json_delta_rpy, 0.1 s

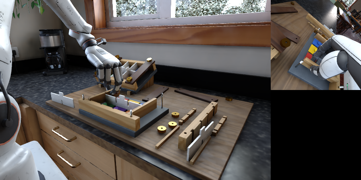R 510 212 83, -1 -6 -100, 13 -99 6, 6, tips 22 53 177, 33 80 178, 10 80 178, -14 60 80, -31 60 72. Base. Camera 76 -392 334, 65 68 -33, 72 -70 -3

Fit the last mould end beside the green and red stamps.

{"arm": {"position": {"x": 0.1, "y": 0.1, "z": -2.4}, "grip": 0.00}}
